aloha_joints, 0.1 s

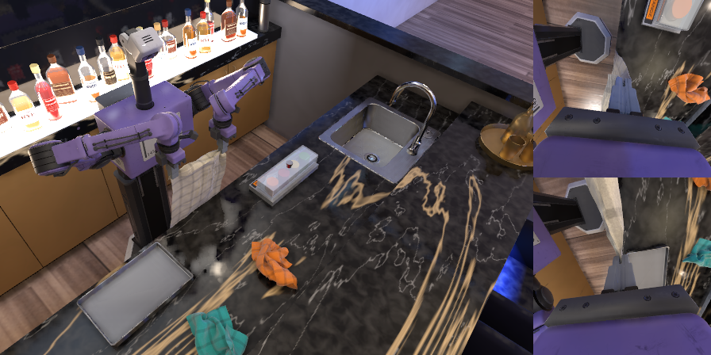R joints 146 42 71 109 94 119 -68, 376 -135 317, 0 0 -100, 100 0 0, 3. L joints 131 39 83 112 87 119 123, 373 98 280, 0 0 -100, 100 1 0, 2. Torso joints 801. Base. Camera 1129 -627 1261, -40 55 -73, 75 66 8
[2.290, 0.686, 1.453, 1.957, 1.512, 2.069, 2.151, 0.03, 2.551, 0.731, 1.234, 1.905, 1.644, 2.084, -1.186, 0.03, 0.801, 0.000, 0.000, 0.000]

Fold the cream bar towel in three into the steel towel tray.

[2.258, 0.663, 1.416, 1.901, 1.483, 2.039, 2.116, 0.01, 2.501, 0.700, 1.205, 1.846, 1.619, 2.042, -1.211, 0.00, 0.801, 0.000, 0.000, 0.000]
